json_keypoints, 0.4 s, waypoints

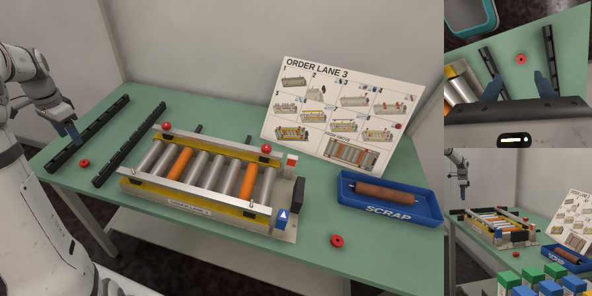R 400 374 131, 1 -1 -100, 16 99 -1, 60. Base. Camera 68 -235 616, 66 25 -71, 36 -93 1
{"arm": {"points": [398.8, 375.1, 251.4, 393.2, 334.8, 131.6, 405.9, 413.9, 131.2]}, "base": [0.0, 0.0, 0.000]}

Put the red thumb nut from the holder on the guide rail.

{"arm": {"points": [400.4, 384.1, 209.1, 398.6, 343.5, 89.3, 402.6, 423.5, 88.9]}}
